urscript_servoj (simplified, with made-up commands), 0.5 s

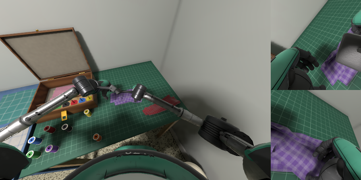R joints 36 21 -63 103 6 -82 66, 458 -1 22, -1 2 -100, 100 -4 -1, 45, tips 15 17 125, 21 77 125, 4 77 125, -12 78 121, -28 79 110. L joints 24 53 -40 128 26 -75 51, 430 166 98, 0 -1 -100, -100 9 -1, 45, tips 15 -17 124, 21 -77 125, 4 -77 125, -12 -77 121, -28 -79 109. Torso joints 301. Base. Head 0 48. Camera 108 0 550, 61 0 -79, 0 -100 0
right: servoj([0.6340, 0.3689, -1.0910, 1.7894, 0.0989, -1.4326, 1.1529])
right: rq_move(135)
right: set_thumb([0.015, 0.017, 0.125])
right: set_index([0.021, 0.077, 0.125])
right: set_middle([0.004, 0.077, 0.125])
right: set_ring([-0.012, 0.078, 0.121])
right: set_little([-0.028, 0.079, 0.110])
left: servoj([0.4186, 0.9265, -0.6974, 2.2397, 0.4535, -1.3126, 0.8831])
left: rq_move(136)
left: set_thumb([0.015, -0.017, 0.124])
left: set_index([0.021, -0.077, 0.125])
left: set_middle([0.004, -0.077, 0.125])
left: set_ring([-0.012, -0.077, 0.121])
left: set_little([-0.028, -0.079, 0.109])
set_torso([0.301])
set_base([0.000, 0.000, 0.0000])
set_head([-0.0004, 0.8395])

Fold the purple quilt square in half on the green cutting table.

right: servoj([0.6295, 0.3669, -1.0920, 1.7806, 0.0935, -1.4245, 1.1573])
right: set_thumb([0.015, 0.016, 0.125])
right: set_little([-0.028, 0.080, 0.110])
left: rq_move(137)
left: set_little([-0.028, -0.080, 0.109])
set_base([0.000, 0.000, 0.0001])
